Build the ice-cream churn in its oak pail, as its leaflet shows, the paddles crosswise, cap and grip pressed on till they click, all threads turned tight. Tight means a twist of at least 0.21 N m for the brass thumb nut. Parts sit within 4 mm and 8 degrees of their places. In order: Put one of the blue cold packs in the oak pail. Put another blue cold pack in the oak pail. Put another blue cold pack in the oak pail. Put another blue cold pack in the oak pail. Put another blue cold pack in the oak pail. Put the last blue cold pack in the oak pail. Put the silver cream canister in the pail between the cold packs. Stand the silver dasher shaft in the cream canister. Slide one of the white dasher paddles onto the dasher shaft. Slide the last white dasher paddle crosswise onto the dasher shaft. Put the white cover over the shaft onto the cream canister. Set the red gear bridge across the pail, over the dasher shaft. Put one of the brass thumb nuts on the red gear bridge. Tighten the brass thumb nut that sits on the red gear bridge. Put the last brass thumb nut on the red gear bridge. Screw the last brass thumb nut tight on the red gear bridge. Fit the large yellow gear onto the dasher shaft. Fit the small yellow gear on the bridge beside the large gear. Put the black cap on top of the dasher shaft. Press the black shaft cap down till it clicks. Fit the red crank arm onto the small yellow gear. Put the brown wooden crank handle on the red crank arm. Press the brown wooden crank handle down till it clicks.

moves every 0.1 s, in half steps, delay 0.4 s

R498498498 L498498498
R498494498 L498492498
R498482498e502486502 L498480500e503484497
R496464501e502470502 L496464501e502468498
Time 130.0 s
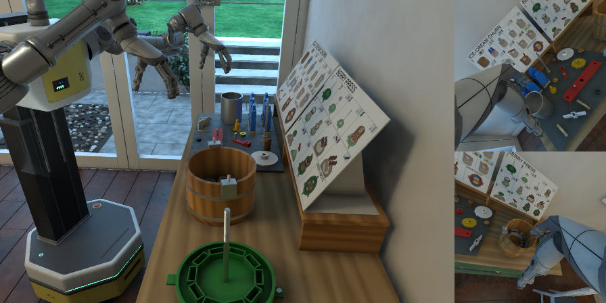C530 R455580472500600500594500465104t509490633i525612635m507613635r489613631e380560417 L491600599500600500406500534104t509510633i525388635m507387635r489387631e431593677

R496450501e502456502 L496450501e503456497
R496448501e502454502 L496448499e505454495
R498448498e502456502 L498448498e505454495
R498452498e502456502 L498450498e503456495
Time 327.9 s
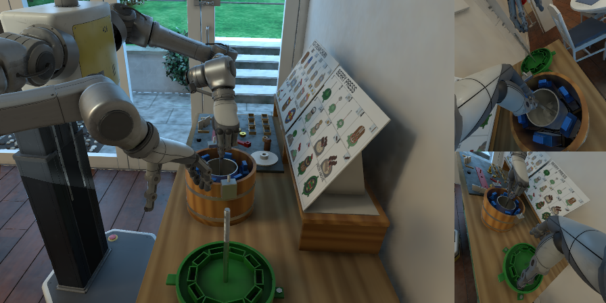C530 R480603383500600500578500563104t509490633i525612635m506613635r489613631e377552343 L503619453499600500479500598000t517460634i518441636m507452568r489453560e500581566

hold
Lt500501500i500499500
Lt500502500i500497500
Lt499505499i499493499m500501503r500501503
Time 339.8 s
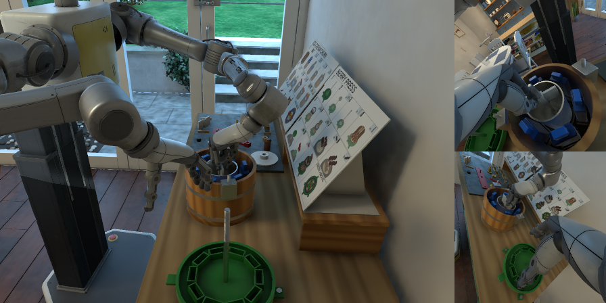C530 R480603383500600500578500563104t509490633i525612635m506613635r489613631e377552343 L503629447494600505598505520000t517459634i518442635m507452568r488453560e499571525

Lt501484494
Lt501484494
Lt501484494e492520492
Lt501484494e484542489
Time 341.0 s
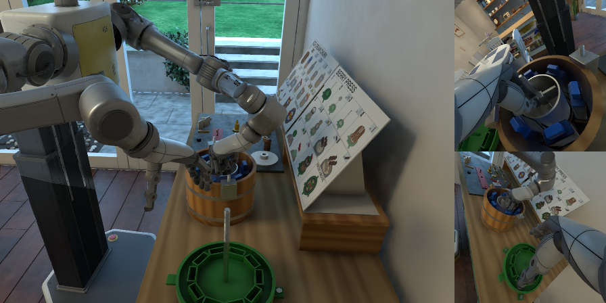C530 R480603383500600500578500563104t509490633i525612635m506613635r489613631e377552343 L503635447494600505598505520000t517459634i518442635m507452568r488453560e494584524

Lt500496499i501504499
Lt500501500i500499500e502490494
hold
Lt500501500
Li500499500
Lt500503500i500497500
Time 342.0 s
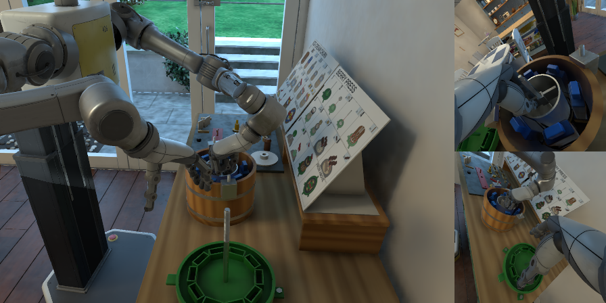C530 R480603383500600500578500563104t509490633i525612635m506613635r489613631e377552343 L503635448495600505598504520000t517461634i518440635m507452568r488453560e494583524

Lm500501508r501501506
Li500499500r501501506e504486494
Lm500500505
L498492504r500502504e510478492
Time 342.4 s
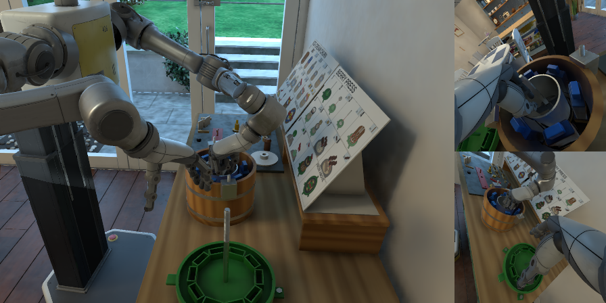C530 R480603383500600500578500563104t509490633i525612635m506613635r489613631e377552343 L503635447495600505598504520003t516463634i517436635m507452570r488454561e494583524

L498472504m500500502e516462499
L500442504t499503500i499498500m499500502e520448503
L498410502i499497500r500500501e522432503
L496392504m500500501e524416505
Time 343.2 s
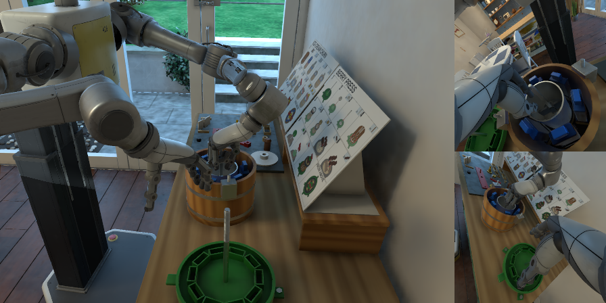C530 R480603383500600500578500563104t509490633i525612635m506613635r489613631e377552343 L503625447495600505598504520007t516466634i517433635m507453579r489457571e499571526

L488506610502452502500e506540652
L485524628502444502500e491548674
L481534635502438502500e475538683
L479534635502438502500e459522681
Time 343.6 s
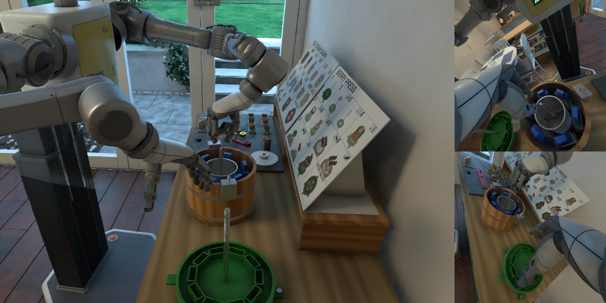C530 R480603382500600500578500563104t509490633i525612635m506613635r489613631e377552343 L502606453495600505596504528009t516467634i517432635m507453580r489457571e504559537

L481532633504438504500
L481532633504440504500
L481532633502440504500
L481534635502438502500
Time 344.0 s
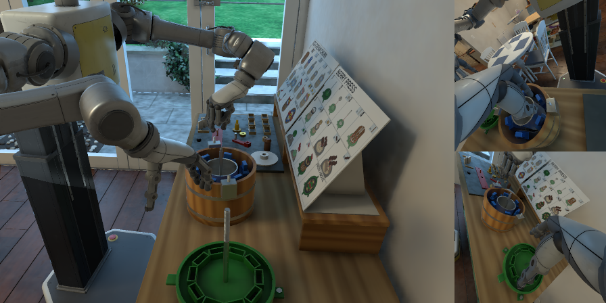C530 R481603383500600500578500563104t509490633i525612635m506613635r489613631e377552343 L500610477493600504578503563009t516468634i517432635m507453580r489457571e503567572

L481534635502438502500
L481532633502440504500
L481532633502440504500
L483532633502440504500e370428591
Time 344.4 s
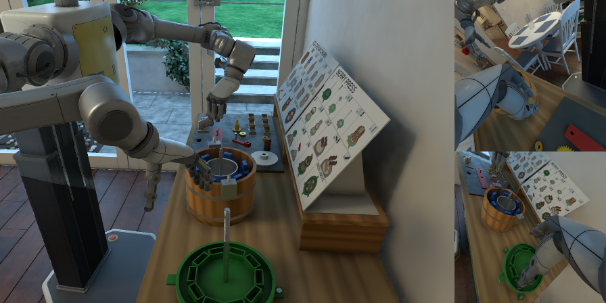C530 R480603383500600500578500563104t509490633i525612635m506613635r489613631e377552343 L496617505489599502543503590009t516468634i517432635m507453580r489457571e487568608

L483534633502440504500
L481534633502440504500
L481532633502438502500
L481532629500440502500
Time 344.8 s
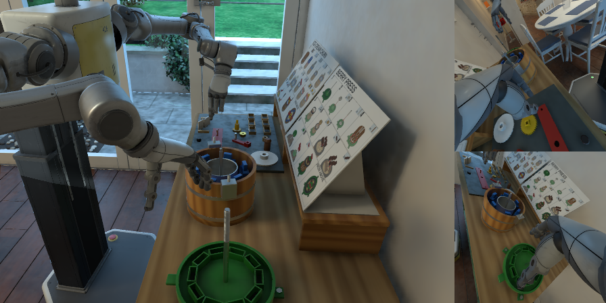C530 R480603383500600500578500563104t509490633i525612635m506613635r489613631e377552343 L492624533487599497499503600009t516468634i517432635m507453580r489457571e461561636

L484528611500450502500
L488522592500460502500
L493518578500464500500
L494516562502470500500
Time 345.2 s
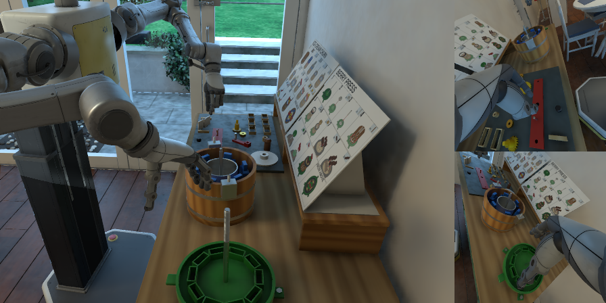C530 R480603383500600500578500563104t509490633i525612635m506613635r489613631e378552343 L488631560487599492456501590009t516468634i517432635m507453580r489457571e435542648

L490512542500480502500
L493510530500486500500
L493510528500488500500
L491512528500486500500
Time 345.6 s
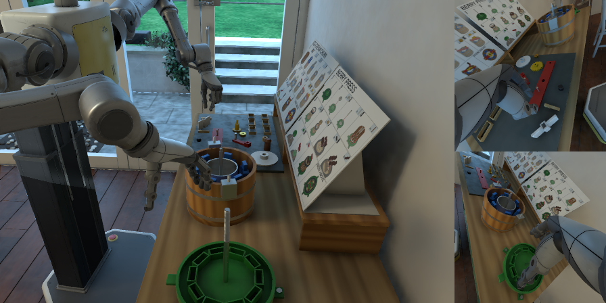C530 R480603383500600500578500563104t509490633i525612635m506613635r489613631e378552343 L486636581489599488430501571009t516468634i517432635m507453580r489457571e424529648

L491516526498488498500
L493526522498490498500
L496528512500494500500
L498518504
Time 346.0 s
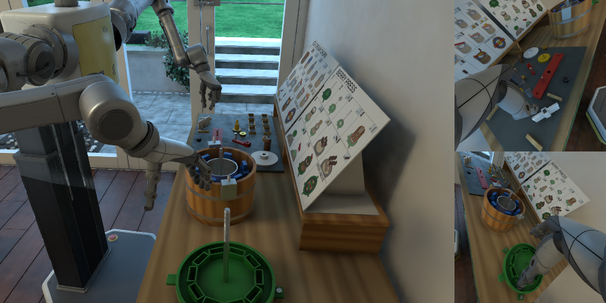C530 R480603383500600500578500563104t509490633i525612635m506613635r489613631e378552343 L485638588489599487422499562009t516468634i517432635m507453580r489457571e421528648

hold
hold
hold
hold
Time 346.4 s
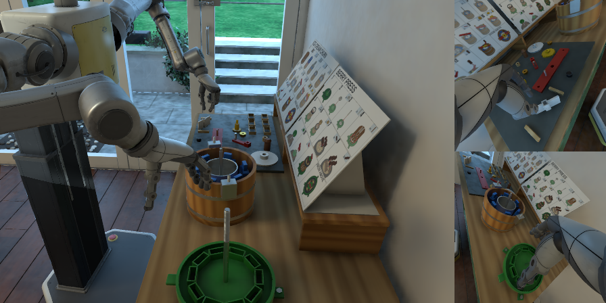C530 R480602383500600500578500563104t509490633i525612635m506613635r489613631e378552343 L484643592490598485418501557009t516468634i517432635m507453580r489457571e417535650

hold
L496498498
hold
hold
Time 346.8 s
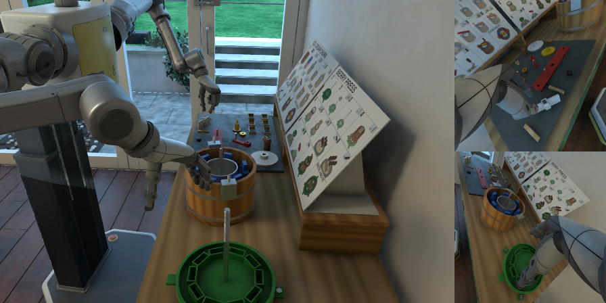C530 R480603383500600500578500563104t509490633i525612635m506613635r489613631e378552343 L484644592490598486417500556009t516468634i517432635m507453580r489457571e417536650

hold
L498516502
L498534502
L500536500
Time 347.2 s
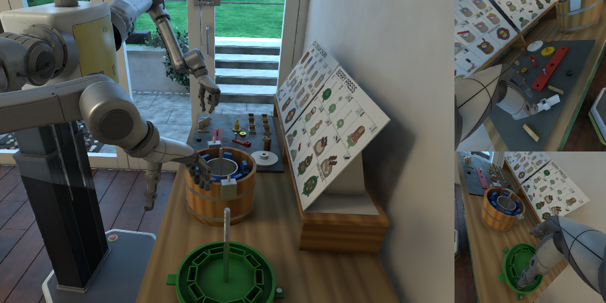C530 R480603383500600500578500563104t509490633i525612635m506613635r489613631e378552343 L484644592490598486417500556009t516468634i517432635m507453580r489457571e417536650

L498530500
L498524500
L496520498
L498510498
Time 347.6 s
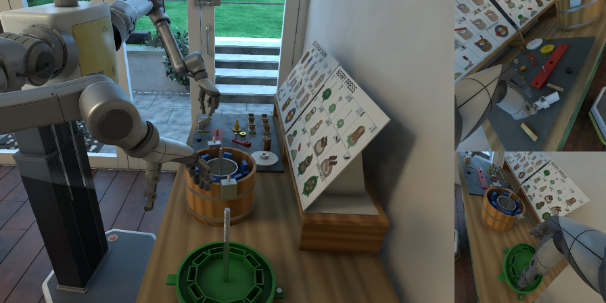C530 R480603383500600500578500563104t509490633i525612635m506613635r489613631e378552343 L484649592490598486417500556009t516468634i517432635m507453580r489457571e417539651

hold
hold
Lt500499500i500501500
Lt501496500i500504500
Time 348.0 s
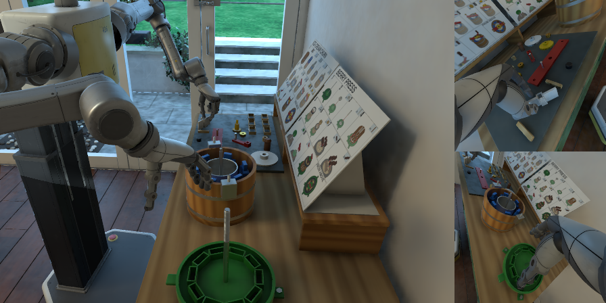C530 R480603383500600500578500563104t509490633i525612635m506613635r489613631e378552343 L484654592490598486417500556009t516468634i517432635m507453580r489457571e417545652

hold
Lt500496500i500504500
Lt501497500i501504500
Lt500497500i500504500
Lt500497500i500504500
Lt500497500i500504500
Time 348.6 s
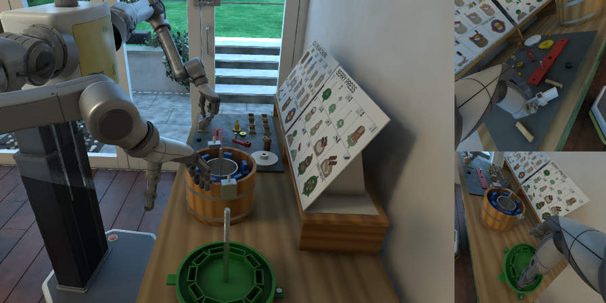C530 R480603383500600500578500563104t509490633i525612635m506613635r489613631e378552343 L484654592490598486417500556005t516465634i517434635m507453580r489457571e417546652

Lt501497500i501504500
Lt501496500
Lt500495498i501505498r500500499
Lt501489496i502511495m500500497r500500497
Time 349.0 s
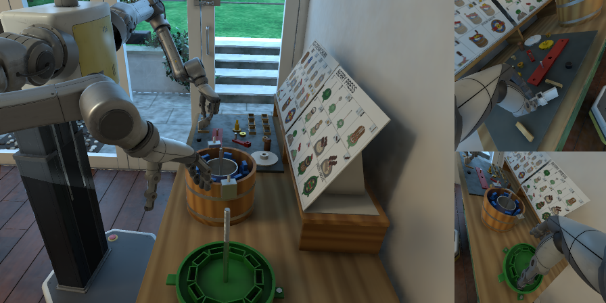C530 R480603383500600500578500563104t509490633i525612635m506613635r489613631e378552343 L484654592490598486417500556000t517461634i517439635m507453580r489457571e417546652

Lt502484494i503517493
Lt501484494i502516493m500500496r500500497
Lt501485495m500500497r500500497
Lt501485495i502515494m500500497r500500497
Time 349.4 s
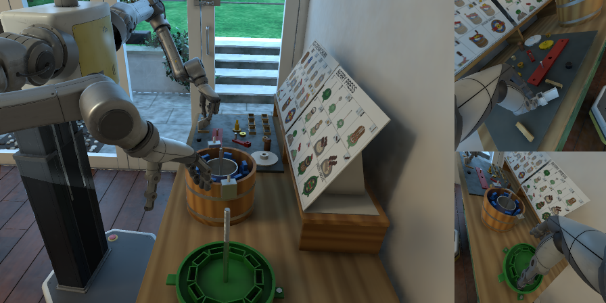C530 R480603383500600500578500563104t509490633i525612635m506613635r489613631e378552343 L484654592490598486417500556000t517460635i518441636m507453580r489457571e417546652

Lt502485494m500500497r500500497
L498494500t502484494m500500497r500499497
L498474498t502485494m500500497r500499497
L498454492500502500500t501485495m500500497r500499497
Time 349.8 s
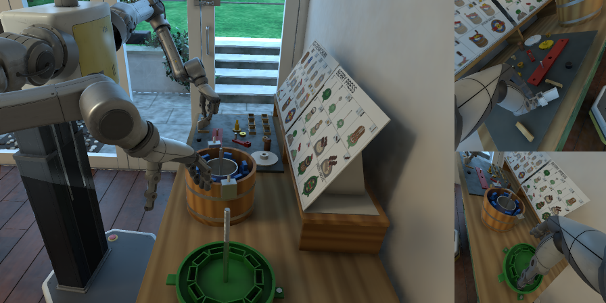C530 R480603383500600500578500563104t509490633i525612635m506613635r489613631e378552343 L484654592490598486417500556000t517459634i518442635m507453576r489457567e417546652

L503448466500506500500t501485495m500500497
L508452438500512500500t501485495m500500497r500499498
L515454413500516500500t502485495m500499498
L518454393498518500500t502485494m500499498r500499499
